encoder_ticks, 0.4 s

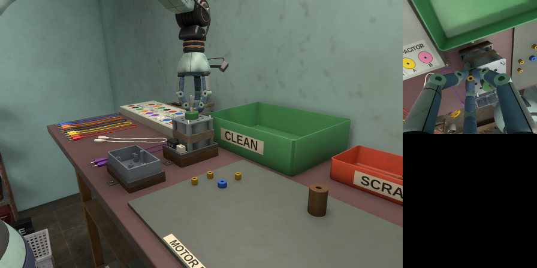R joints -23 44 69 -7 70 163, 531 212 123, -12 -12 -98, -72 -67 17, 8, tips 0 -11 146, 11 6 146, -11 7 147. Torso joints 288. Base. Camera 93 -427 300, 55 77 -31, 80 -59 -5
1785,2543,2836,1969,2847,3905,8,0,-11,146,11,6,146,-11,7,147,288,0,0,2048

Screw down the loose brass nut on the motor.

1779,2578,2776,1956,2915,3818,14,0,-15,146,15,8,146,-15,9,147,288,0,0,2048
